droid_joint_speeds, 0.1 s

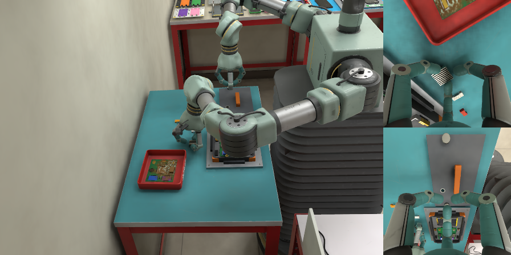R joints 108 34 -102 124 -107 96 88, 390 -122 95, 0 0 -100, -87 49 0, 17, tips 0 -16 133, 14 9 133, -14 9 132. L joints 86 29 -91 101 -136 101 41, 540 116 6, 20 0 -98, 98 0 20, 31, tips 0 22 131, 22 -10 132, -23 -11 132. Torso joints 254. Base. Camera 403 1055 825, 10 -78 -62, -99 -6 -9

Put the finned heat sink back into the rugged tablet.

[0.00, 0.00, 0.00, 0.00, 0.00, 0.00, 0.00, 0.88, 0.000, 0.000, 0.000, 0.000, 0.000, 0.000, 0.000, 0.000, 0.000, 0.10, 0.02, 0.02, 0.04, 0.06, 0.08, -0.03, 0.88, 0.000, 0.000, 0.000, 0.000, 0.000, 0.000, 0.000, 0.000, 0.000, 0.000, 0.000, 0.000, 0.00]
